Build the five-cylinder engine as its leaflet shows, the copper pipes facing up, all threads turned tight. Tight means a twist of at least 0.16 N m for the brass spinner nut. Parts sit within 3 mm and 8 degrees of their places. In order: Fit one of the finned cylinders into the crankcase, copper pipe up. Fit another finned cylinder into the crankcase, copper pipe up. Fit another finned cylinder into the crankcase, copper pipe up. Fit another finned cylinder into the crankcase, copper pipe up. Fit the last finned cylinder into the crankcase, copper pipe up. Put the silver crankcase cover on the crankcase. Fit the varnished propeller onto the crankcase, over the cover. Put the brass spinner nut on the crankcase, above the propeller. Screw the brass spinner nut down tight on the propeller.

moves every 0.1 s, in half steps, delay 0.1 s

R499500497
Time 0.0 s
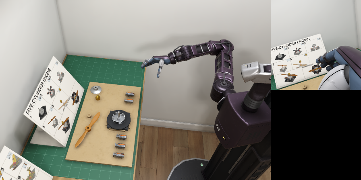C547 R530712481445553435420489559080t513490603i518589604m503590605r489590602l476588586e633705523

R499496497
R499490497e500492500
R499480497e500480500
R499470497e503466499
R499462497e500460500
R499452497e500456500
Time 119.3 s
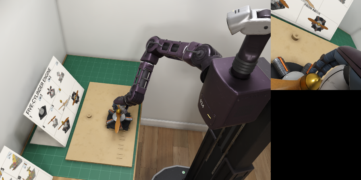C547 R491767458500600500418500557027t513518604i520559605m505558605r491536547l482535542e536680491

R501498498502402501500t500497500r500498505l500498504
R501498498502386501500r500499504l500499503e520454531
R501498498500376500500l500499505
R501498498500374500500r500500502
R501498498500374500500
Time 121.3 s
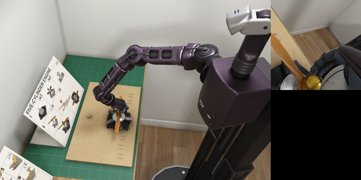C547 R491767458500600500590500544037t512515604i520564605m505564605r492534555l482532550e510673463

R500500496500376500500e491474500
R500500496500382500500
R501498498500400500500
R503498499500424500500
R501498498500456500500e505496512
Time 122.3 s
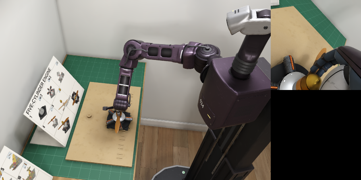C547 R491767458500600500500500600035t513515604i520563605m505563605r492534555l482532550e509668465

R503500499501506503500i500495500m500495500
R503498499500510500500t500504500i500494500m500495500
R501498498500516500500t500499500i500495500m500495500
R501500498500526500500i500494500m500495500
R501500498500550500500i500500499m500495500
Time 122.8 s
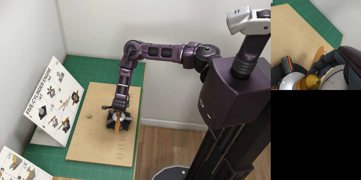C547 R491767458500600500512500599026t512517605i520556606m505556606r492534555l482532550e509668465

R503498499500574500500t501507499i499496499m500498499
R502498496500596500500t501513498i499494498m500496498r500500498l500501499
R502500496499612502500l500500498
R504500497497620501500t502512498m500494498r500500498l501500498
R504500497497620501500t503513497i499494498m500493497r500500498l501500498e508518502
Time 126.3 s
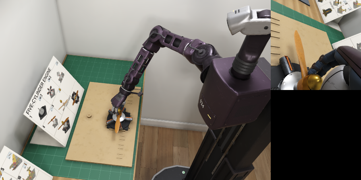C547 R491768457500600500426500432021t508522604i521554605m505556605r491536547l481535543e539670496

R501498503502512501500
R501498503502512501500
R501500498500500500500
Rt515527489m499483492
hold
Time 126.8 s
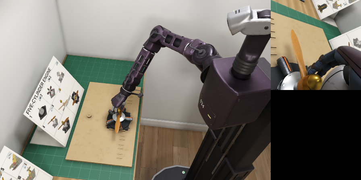C547 R491768457500600499424500435021t509522604i521554605m505556605r491536547l481535543e539670496

hold
hold
R501496498t512524491i497487495m501486494
Rt506510498i498495499m501494498
R501494498t500499500i500501500m500501500
R501490498t500497500i500503500m499503500
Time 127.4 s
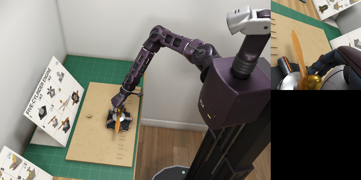C547 R491767457500600499424500435023t510520604i521555606m504557605r491536547l481535543e539670496

R501484498t500496500i500504500m499504500
R504476497t501487500i500514500m500514500r500500501l500498502
R505458496t502483500i500522499m501517500r500498505l500499502
R509440496t502487500i499517499m501513500r500499504l501498505
R512442495t502493500i498507499l501499503
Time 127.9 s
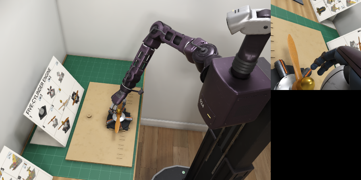C547 R491759457500600500423500436058t511505604i521576605m504574606r491534551l481534545e539662498

R513454498t501498500m501502500r500500502
R511462497l500500501
R510462499r500500502l500500502
R511462497
R515462497r500500502
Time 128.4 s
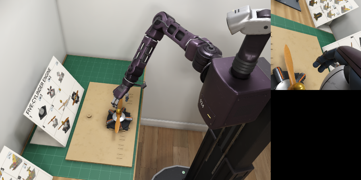C547 R494749457500600500423500436061t512503604i520576605m505576606r491535553l482533549e543654502

R520462497l501500501
R518472496
R512486495
Rr500499501
hold
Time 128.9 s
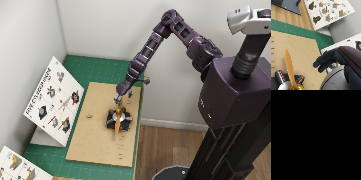C547 R497743457500600500424500435061t512503604i520576605m505576606r491534555l482533550e551654505

hold
hold
hold
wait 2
R498500495
hold
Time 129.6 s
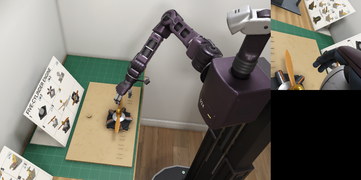C547 R497743457500600500424500436061t512503604i520576605m505576606r491533556l482533550e551654505

hold
hold
hold
hold
hold
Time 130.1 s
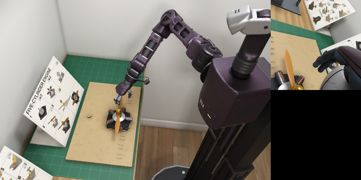C547 R497743457500600500424500436061t512503604i520576605m505576606r491533556l482533550e551654505

hold
hold
hold
hold
hold
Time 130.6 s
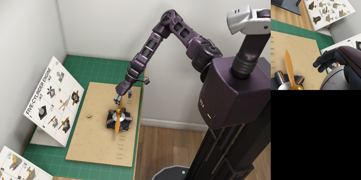C547 R497743457500600500424500436061t512503604i520576605m505576606r491533556l482533550e551654505

done
